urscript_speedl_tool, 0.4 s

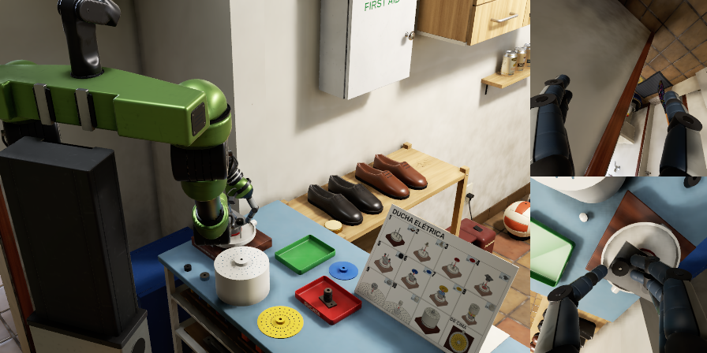R -102 1128 1723, 1 100 0, -98 1 18, 31, tips 0 -24 145, 12 25 146, -12 24 146. L -855 1017 1924, -21 88 43, -37 33 -87, 126, tips 0 75 145, 12 -74 147, -12 -74 147. Base. Camera 2129, -1 49 87, 100 2 0

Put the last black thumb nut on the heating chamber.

speedl(in_tool([0.019, 0.026, -0.061, 0.00, -0.05, -0.13]), a=5) # right
rq_move(190) # right
set_thumb([0.000, 0.000, 0.000]) # right
set_index([0.000, 0.000, 0.000]) # right
set_middle([0.000, 0.000, 0.000]) # right
speedl(in_tool([0.000, 0.000, 0.000, 0.00, 0.00, 0.00]), a=5) # left
rq_move(0) # left
set_thumb([0.000, 0.000, 0.000]) # left
set_index([0.000, 0.000, 0.000]) # left
set_middle([0.000, 0.000, 0.000]) # left
set_base([0.000, 0.000, 0.000])
